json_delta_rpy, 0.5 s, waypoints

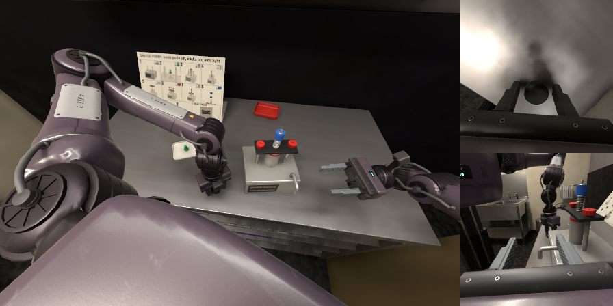R 448 -83 182, -57 82 -4, 82 57 0, 64. L 310 225 16, 0 0 -100, 86 -51 0, 54. Base. Camera 118 40 605, 50 32 -81, 53 -85 0

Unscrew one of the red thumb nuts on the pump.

{"right": {"position": {"x": -0.1, "y": -0.8, "z": -0.2}}, "left": {"position": {"x": 0.6, "y": -2.0, "z": 1.5}, "rotation": {"roll": 0.0, "pitch": -0.2, "yaw": 0.2}, "grip": 0.48}, "base": {"forward": 0.2, "left": -0.4, "turn_left": 0.0}}
